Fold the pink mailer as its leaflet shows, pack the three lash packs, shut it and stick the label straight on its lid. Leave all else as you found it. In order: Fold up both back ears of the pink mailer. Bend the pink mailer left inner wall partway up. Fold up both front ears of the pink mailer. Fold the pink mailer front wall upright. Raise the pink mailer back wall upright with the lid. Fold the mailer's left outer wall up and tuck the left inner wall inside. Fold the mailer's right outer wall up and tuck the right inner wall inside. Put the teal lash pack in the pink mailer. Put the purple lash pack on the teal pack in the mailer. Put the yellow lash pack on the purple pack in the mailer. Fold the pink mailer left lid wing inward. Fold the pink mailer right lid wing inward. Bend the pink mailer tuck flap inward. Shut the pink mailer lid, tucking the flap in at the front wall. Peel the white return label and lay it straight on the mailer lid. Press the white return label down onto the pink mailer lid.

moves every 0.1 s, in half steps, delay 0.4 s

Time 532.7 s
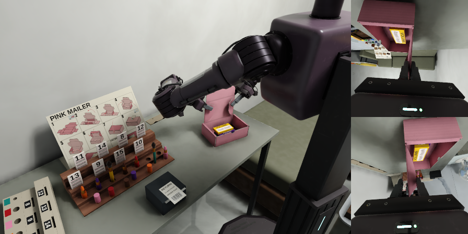C533 R566664534428558461548500412035e672603516 L541664523575557533460500592006e491599428

R501498499500502500496
hold
R501498499500500500496
hold
R501498499500500500496
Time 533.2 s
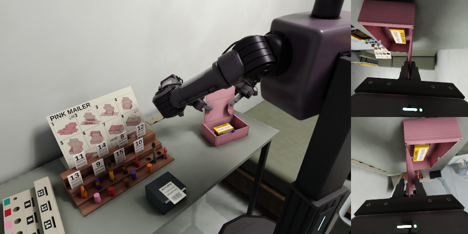C533 R566664534428557461548500412023e672603516 L541664523575557533460500591006e491599428

hold
R501498499500500500496
hold
R501498499500500500497
hold
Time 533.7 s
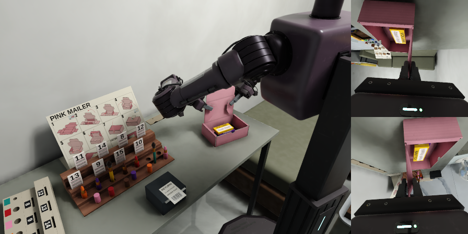C533 R566664534428557461548500412016e672603516 L541664523575557533460500591006e491599428

R503498497501500501497
hold
R503498497500500500500
hold
hold
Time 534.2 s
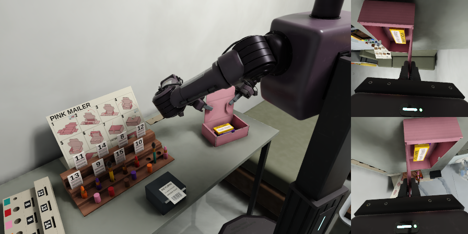C533 R566664534428557461548500412008e672603516 L541664523575557533460500592006e491599428

R501498499500500500527
hold
hold
hold
hold
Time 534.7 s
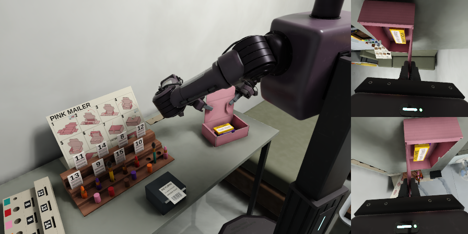C533 R566664534428557461548500412007e672603516 L541664523575557533460500592006e492599428

hold
hold
hold
R501498499500500500516
R504498496500504500500
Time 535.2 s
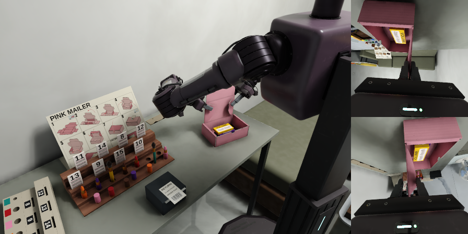C533 R566664534428558461548500412034e672603516 L541664523575557533460500592006e491599428

R510498495500510500500e521500492
R523498497e525496494
R535494500e524492495
R548492513e527484498
R560488524503500500503
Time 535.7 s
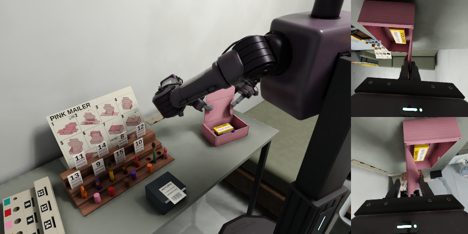C533 R567664534427558463545500411051e675603515 L541664523575557533460500592006e491599428

R563472535512502490500
R556454542522506477500
R523446546529508469500
R489448544529506469500
R459452541529506469500
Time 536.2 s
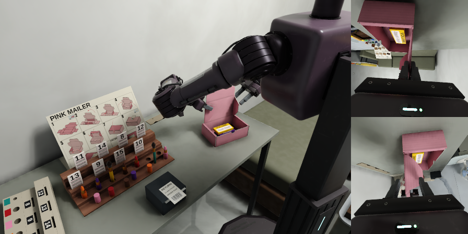C533 R580661539428561467543502410050e685597514 L541664523575557533460500592006e491599428

R443456534530506471500
R437466512529506472500
R439478489525506474500e418482538
R437486474523506475500e413470536 Le497494506
R437488468525506477500e403458535
